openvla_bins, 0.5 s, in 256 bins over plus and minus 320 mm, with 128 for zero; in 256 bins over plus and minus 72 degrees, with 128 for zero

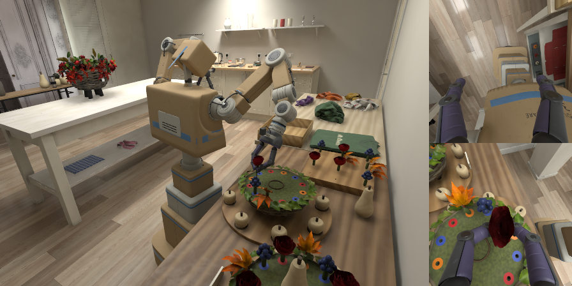R 160 93 903, -45 89 0, -61 -31 72, 1, tips 0 -9 145, 0 8 145. L -58 -316 1497, 4 91 41, 70 27 -66, 126, tips 0 75 146, 0 -74 147. Base. Camera 648, -4 -91 -42

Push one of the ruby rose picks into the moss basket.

121 132 128 128 137 131 0 128 126 129 128 132 130 128 128 128 128 128 128 255 128 128 128 128 128 128 128 128 128
